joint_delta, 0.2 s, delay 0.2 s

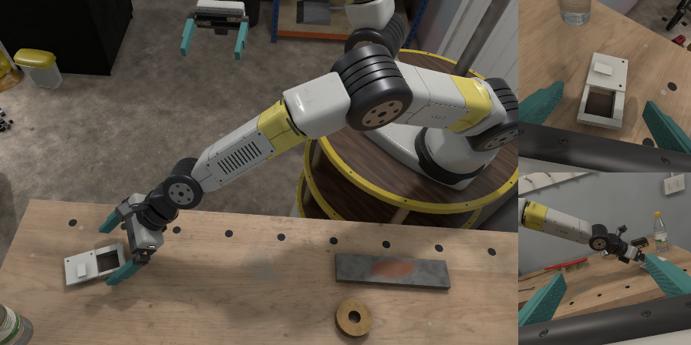R joints 71 16 5 127 70 91 31, 433 -353 247, 75 66 -7, 66 -75 -5, 110. L joints -25 59 -2 71 138 -10 39, 845 -184 45, 66 -27 -70, -38 -93 0, 110. Camera 845 249 846, -39 -40 -83, -75 66 3

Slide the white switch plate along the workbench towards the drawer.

R500500500500500499500500 L497396514589491477506500
